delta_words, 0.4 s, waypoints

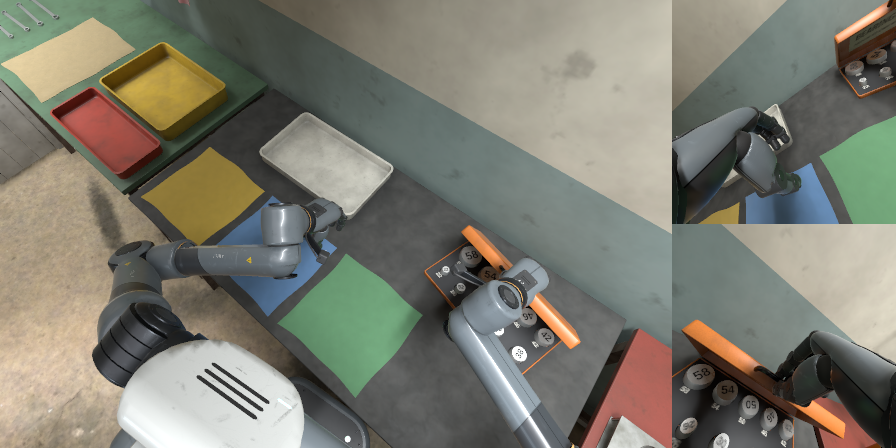R 386 784 292, 26 95 18, 79 -31 53, 1, tips 17 36 124, 24 53 125, 6 54 124, -14 43 56. L -18 792 407, 1 100 1, -59 1 -81, 49, tips 17 -14 124, 26 -79 125, 6 -79 125, -13 -40 67. Base. Camera 977, 0 88 48, 100 0 0

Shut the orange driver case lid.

R left 26 down 22 near 18 tipaway 2 tipright 3 close 1t500512496i499492497m500497498r500500500 L left 1 up 1 near 1 tipaway 0 close 1t500499500i500500500m500501500r500500500 B500500500
